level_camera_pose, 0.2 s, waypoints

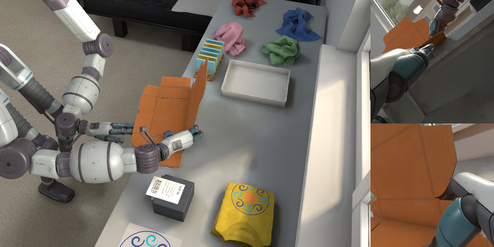R -11 1071 895, 5 57 82, 99 -16 5, 90, tips 22 2 153, 30 113 155, 6 113 154. L -273 1197 940, 69 73 1, -73 68 8, 33, tips 72 -128 92, 38 -177 119, 7 -185 132. Base. Camera 1830, 0 75 66, 100 0 0
R497768474505557582599484505090t500500500i500500500m500500500 L432799485569573501427568508033t500500500i500500500m500500500 B500500500

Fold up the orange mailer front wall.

R497771474506559581598480507092t472498494i500501500 L433796485568573501427568508036i500501500m499494493
